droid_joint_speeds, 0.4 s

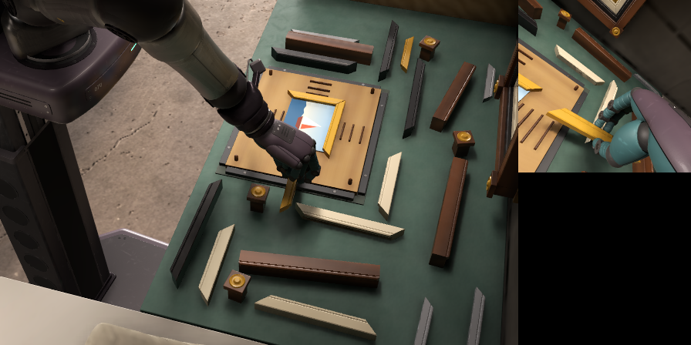R joints 28 64 38 125 22 -46 -49, 469 78 87, 5 1 -100, 99 11 6, 13, tips 15 32 124, 24 59 125, 6 60 125, -10 43 56, -22 42 51. Torso joints 853. Base. Camera 723 -717 1043, -25 61 -75, 92 38 0

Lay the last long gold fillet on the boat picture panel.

[0.14, 0.02, -0.04, 0.18, -0.19, -0.11, 0.05, 1.00, 0.000, 0.000, 0.000, 0.000, 0.000, 0.000, 0.000, 0.000, 0.000, 0.000, 0.000, 0.000, 0.000, 0.000, 0.000, -0.001, 0.000, 0.000, 0.000]
